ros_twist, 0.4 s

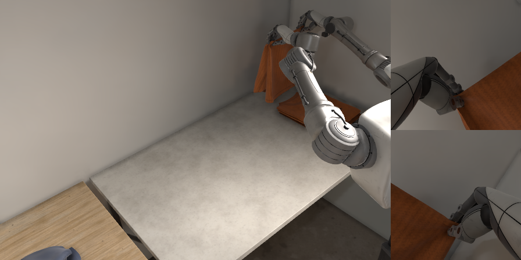R 999 -244 386, 69 24 -69, 65 22 73, 3, tips 16 37 135, 26 56 136, 6 58 138, -11 52 132. L 929 -43 388, 68 24 -69, -66 -22 -72, 2, tips 16 -36 135, 26 -52 135, 9 -55 137, -11 -52 132. Base. Camera -607 866 1195, 77 -24 -60, -35 -93 -8

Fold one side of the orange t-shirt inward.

right_twist: {linear: {x: -0.024, y: -0.013, z: -0.068}, angular: {x: 0.00, y: 0.01, z: -0.01}}
right_gripper: {position: 0.000}
right_thumb: {thumb_x: 0.000, thumb_y: 0.000, thumb_z: 0.000}
right_index: {index_x: 0.000, index_y: 0.000, index_z: 0.000}
right_middle: {middle_x: 0.000, middle_y: 0.000, middle_z: 0.000}
right_ring: {ring_x: 0.000, ring_y: 0.000, ring_z: 0.000}
left_twist: {linear: {x: -0.020, y: -0.010, z: -0.069}, angular: {x: 0.00, y: 0.00, z: -0.02}}
left_gripper: {position: 0.000}
left_thumb: {thumb_x: 0.000, thumb_y: 0.000, thumb_z: 0.000}
left_index: {index_x: 0.000, index_y: 0.000, index_z: 0.000}
left_middle: {middle_x: 0.000, middle_y: 0.000, middle_z: 0.000}
left_ring: {ring_x: 0.000, ring_y: 0.000, ring_z: 0.000}
cmd_vel: {linear: {x: 0.000, y: 0.000}, angular: {z: 0.000}}
